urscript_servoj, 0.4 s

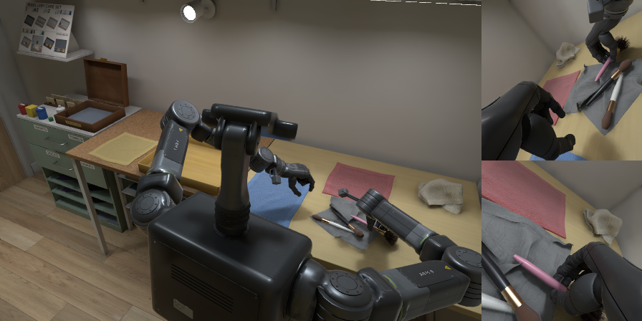R joints 85 39 -89 93 37 -67 76, 628 -191 785, 10 -2 -99, 98 -17 10, 9, tips 15 33 124, 21 58 126, 4 57 125, -13 59 121, -28 54 109. L joints 120 31 -136 97 1 -5 111, 597 60 853, 23 -25 -94, -65 68 -34, 16, tips 15 -25 124, 15 -69 125, 6 -43 74, -10 -40 66, -22 -39 59. Torso joints 199. Base. Camera -337 -272 1602, 71 46 -54, 54 -84 -1
servoj([1.4781, 0.6861, -1.5559, 1.6224, 0.6530, -1.1778, 1.3191]) # right
rq_move(230) # right
set_thumb([0.015, 0.033, 0.124]) # right
set_index([0.021, 0.058, 0.126]) # right
set_middle([0.004, 0.057, 0.125]) # right
set_ring([-0.013, 0.059, 0.121]) # right
set_little([-0.028, 0.054, 0.109]) # right
servoj([2.1024, 0.5343, -2.3774, 1.6904, 0.0229, -0.0933, 1.9320]) # left
rq_move(212) # left
set_thumb([0.015, -0.025, 0.124]) # left
set_index([0.015, -0.069, 0.125]) # left
set_middle([0.006, -0.043, 0.074]) # left
set_ring([-0.010, -0.040, 0.066]) # left
set_little([-0.022, -0.039, 0.059]) # left
set_torso([0.199])
set_base([0.000, 0.000, 0.0000])

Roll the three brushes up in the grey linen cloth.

servoj([1.4854, 0.6784, -1.5496, 1.6207, 0.6612, -1.1925, 1.3169]) # right
rq_move(255) # right
set_thumb([0.016, 0.045, 0.121]) # right
set_index([0.021, 0.051, 0.123]) # right
set_middle([0.004, 0.055, 0.124]) # right
set_ring([-0.012, 0.058, 0.121]) # right
set_little([-0.028, 0.053, 0.109]) # right
rq_move(213) # left
set_middle([0.006, -0.044, 0.074]) # left
set_little([-0.021, -0.039, 0.059]) # left
set_base([0.000, 0.000, -0.0002])
